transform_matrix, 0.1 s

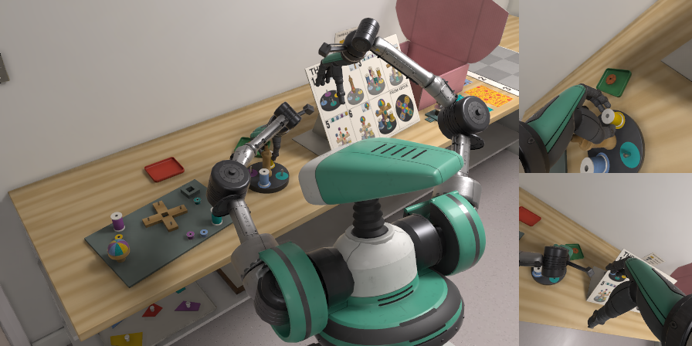R 573 -168 323, 0 0 -100, 100 0 0, 96, tips 15 -12 123, 21 106 124, 4 106 125, -13 107 122, -28 104 102. L 703 -41 67, 1 -2 -100, -97 -24 0, 34, tips 15 -22 124, 24 -71 125, 6 -71 125, -10 -40 63, -22 -39 56. Base. Camera -442 521 960, 72 -33 -61, -42 -91 -1
right matrix: -0.001 1.000 -0.001 0.573 1.000 0.001 0.000 -0.168 0.000 -0.001 -1.000 0.323; gripper: 0.096; thumb: 0.015 -0.012 0.123; index: 0.021 0.106 0.124; middle: 0.004 0.106 0.125; ring: -0.013 0.107 0.122; little: -0.028 0.104 0.102
left matrix: 0.240 -0.971 0.006 0.703 -0.971 -0.240 -0.016 -0.041 0.017 -0.002 -1.000 0.067; gripper: 0.034; thumb: 0.015 -0.022 0.124; index: 0.024 -0.071 0.125; middle: 0.006 -0.071 0.125; ring: -0.010 -0.040 0.063; little: -0.022 -0.039 0.056
base: 0.000 0.000 0.000

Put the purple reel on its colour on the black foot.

right matrix: -0.001 1.000 0.000 0.573 1.000 0.001 0.000 -0.168 0.000 0.000 -1.000 0.323
left matrix: 0.235 -0.972 0.010 0.702 -0.972 -0.235 -0.018 -0.039 0.020 -0.006 -1.000 0.087; ring: -0.010 -0.041 0.064; little: -0.021 -0.039 0.057
